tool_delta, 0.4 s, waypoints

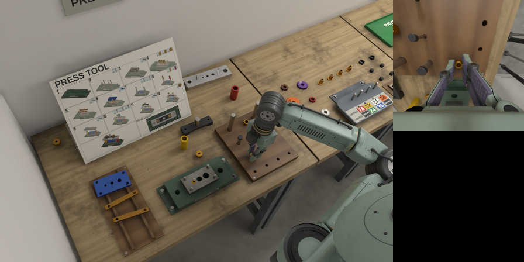R 259 1017 628, 0 100 0, 53 0 -85, 15. Base. Camera 1931, 5 82 57, 100 -6 0

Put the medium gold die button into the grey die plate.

R350490456500500500485
